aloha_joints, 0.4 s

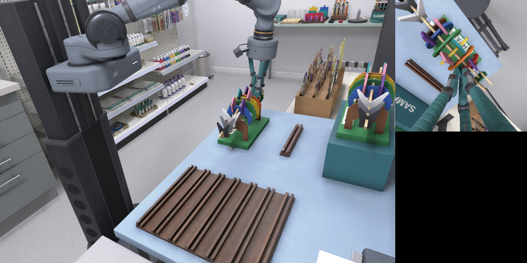R joints 27 -60 64 57 -16 74 -66, 583 203 944, -10 2 -100, -97 23 10, 11. Torso joints 857. Base. Camera 696 -759 1342, -31 81 -49, 95 30 -9
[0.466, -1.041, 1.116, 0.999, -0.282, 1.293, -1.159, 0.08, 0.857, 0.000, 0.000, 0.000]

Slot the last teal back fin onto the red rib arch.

[0.531, -1.149, 1.084, 1.056, -0.304, 1.207, -1.063, 0.00, 0.856, 0.000, 0.000, 0.000]
